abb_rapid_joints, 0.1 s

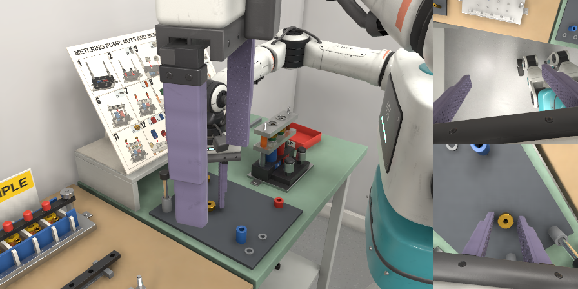R joints 95 19 -99 91 -85 82 -45, 467 -51 30, 0 0 -100, 90 43 0, 42. L joints 162 54 -121 97 -47 115 -139, 330 320 366, 0 0 -100, 0 -100 0, 128. Torso joints 329. Base. Camera 240 609 549, 27 -84 -47, -95 -31 0
T_ROB_R: MoveAbsJ [95.1,19.4,-99.3,90.5,-85.2,82.3,-45.3], vmax, fine, tool0;
T_ROB_R: g_MoveTo 42.4;
T_ROB_L: MoveAbsJ [162.0,54.5,-121.4,97.2,-47.4,115.1,-139.0], vmax, fine, tool0;
T_ROB_L: g_MoveTo 128.0;
Set_torso [328.8];
Set_base [0.0,0.0,0.0];

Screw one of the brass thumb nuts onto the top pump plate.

T_ROB_R: MoveAbsJ [94.9,19.3,-99.4,90.5,-85.4,82.1,-45.3], vmax, fine, tool0;
Set_base [0.0,0.1,0.0];
